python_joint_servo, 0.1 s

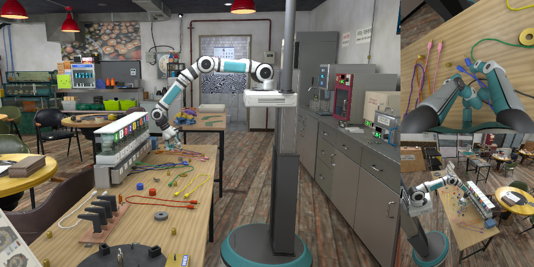R joints -14 75 65 0 71 0, 558 125 937, -50 -13 -86, 83 21 -52, 39, tips 0 28 100, 19 -6 146, 16 22 108, -16 22 108, -19 -7 146. Torso joints 919. Base. Camera 240 1943 1418, 10 -97 -21, -99 -10 -1
arm.servo_j([-0.246, 1.311, 1.134, -0.002, 1.235, 0.004])
arm.gripper.move(0.039)
arm.move_thumb(0.000, 0.028, 0.100)
arm.move_index(0.019, -0.006, 0.146)
arm.move_middle(0.016, 0.022, 0.108)
arm.move_ring(-0.016, 0.022, 0.108)
arm.move_little(-0.019, -0.007, 0.146)
torso.move(0.919)
base.move(0.000, 0.000, 0.000)

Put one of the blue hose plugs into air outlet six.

arm.servo_j([-0.228, 1.396, 1.066, 0.028, 1.216, 0.027])
arm.move_thumb(0.000, 0.028, 0.099)
